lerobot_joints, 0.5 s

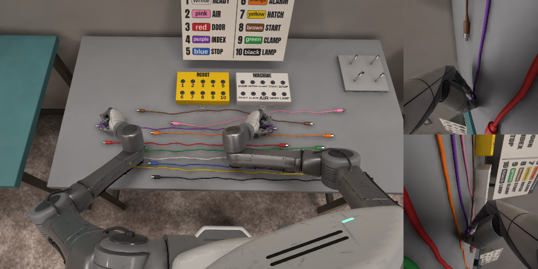R joints 42 16 -85 77 -3 -108 61, 585 -148 14, -1 -82 -58, 100 -2 0, 0, tips 17 39 134, 17 62 136, 7 48 68, -11 46 61. L joints 17 48 -52 84 -20 -72 45, 584 521 14, -1 82 -57, -100 -1 0, 0, tips 17 -39 135, 17 -62 136, 7 -48 68, -11 -46 61. Torso joints 892. Base. Camera 107 113 1040, 40 1 -92, 2 -100 0
{"right_j1.pos": 42.4, "right_j2.pos": 16.3, "right_j3.pos": -85.2, "right_j4.pos": 77.3, "right_j5.pos": -3.3, "right_j6.pos": -107.8, "right_j7.pos": 61.3, "right_grip.pos": 0, "right_thumb_x.pos": 16.6, "right_thumb_y.pos": 38.6, "right_thumb_z.pos": 134.0, "right_index_x.pos": 17.1, "right_index_y.pos": 61.8, "right_index_z.pos": 136.3, "right_middle_x.pos": 6.9, "right_middle_y.pos": 48.3, "right_middle_z.pos": 68.1, "right_ring_x.pos": -10.6, "right_ring_y.pos": 45.6, "right_ring_z.pos": 60.6, "left_j1.pos": 16.6, "left_j2.pos": 47.7, "left_j3.pos": -51.9, "left_j4.pos": 84.2, "left_j5.pos": -20.2, "left_j6.pos": -72.2, "left_j7.pos": 45.1, "left_grip.pos": 0, "left_thumb_x.pos": 16.6, "left_thumb_y.pos": -38.8, "left_thumb_z.pos": 134.7, "left_index_x.pos": 17.0, "left_index_y.pos": -62.3, "left_index_z.pos": 135.7, "left_middle_x.pos": 7.1, "left_middle_y.pos": -48.1, "left_middle_z.pos": 68.4, "left_ring_x.pos": -11.0, "left_ring_y.pos": -45.7, "left_ring_z.pos": 60.6, "t1.pos": 891.7, "forward.pos": 0.0, "left.pos": 0.0, "turn_left.pos": 0.0}

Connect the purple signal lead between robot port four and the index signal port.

{"right_j1.pos": 43.3, "right_j2.pos": 21.4, "right_j3.pos": -80.5, "right_j4.pos": 88.8, "right_j5.pos": -1.1, "right_j6.pos": -109.1, "right_j7.pos": 60.9, "right_grip.pos": 0, "right_thumb_x.pos": 18.0, "right_thumb_y.pos": 53.9, "right_thumb_z.pos": 129.2, "right_index_x.pos": 20.5, "right_index_y.pos": 43.6, "right_index_z.pos": 129.3, "right_middle_x.pos": 6.9, "right_middle_y.pos": 48.1, "right_middle_z.pos": 67.9, "right_ring_x.pos": -10.6, "right_ring_y.pos": 46.3, "right_ring_z.pos": 60.4, "left_j1.pos": 16.9, "left_j2.pos": 51.4, "left_j3.pos": -48.2, "left_j4.pos": 94.2, "left_j5.pos": -11.7, "left_j6.pos": -74.2, "left_j7.pos": 42.0, "left_grip.pos": 0, "left_thumb_x.pos": 17.5, "left_thumb_y.pos": -53.7, "left_thumb_z.pos": 129.8, "left_index_x.pos": 19.0, "left_index_y.pos": -48.3, "left_index_z.pos": 130.8, "left_middle_x.pos": 7.0, "left_middle_y.pos": -49.0, "left_middle_z.pos": 67.8, "left_ring_x.pos": -11.0, "left_ring_y.pos": -45.6, "left_ring_z.pos": 60.5, "t1.pos": 891.5, "forward.pos": 0.0, "left.pos": 0.0, "turn_left.pos": 0.0}
